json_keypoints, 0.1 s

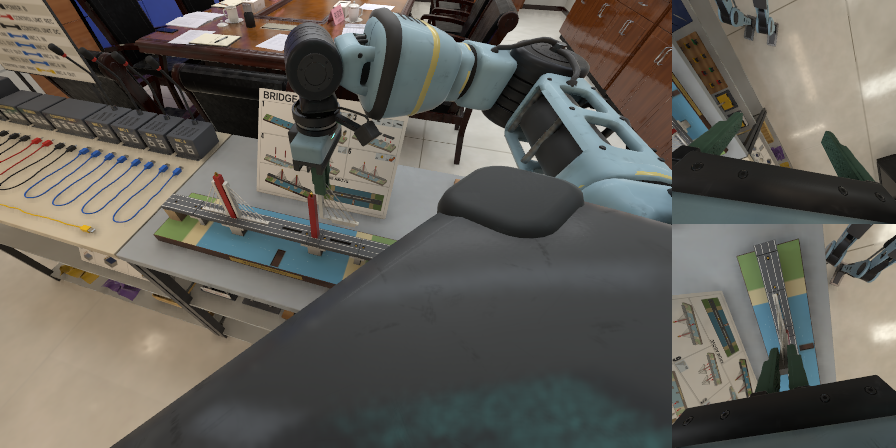R 428 -251 1058, -1 -1 -100, -58 81 0, 11. L 358 303 1181, 0 0 -100, 0 100 0, 110. Base. Head -38 51. Camera 123 -47 1393, 50 -39 -78, -61 -79 0
{"right": {"points": [429.4, -249.4, 1177.6, 437.2, -263.6, 1057.7, 419.1, -238.4, 1057.6]}, "left": {"points": [357.9, 303.0, 1300.9, 357.8, 368.3, 1181.1, 358.1, 238.3, 1180.7]}, "base": [0.0, 0.0, 0.000], "head": [-0.661, 0.891]}

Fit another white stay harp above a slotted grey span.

{"right": {"points": [429.1, -251.2, 1137.6, 434.1, -260.6, 1017.7, 422.4, -244.3, 1017.6]}, "left": {"points": [357.9, 303.2, 1301.3, 357.8, 368.5, 1181.4, 358.1, 238.5, 1181.1]}, "base": [-0.2, -0.2, 0.000]}
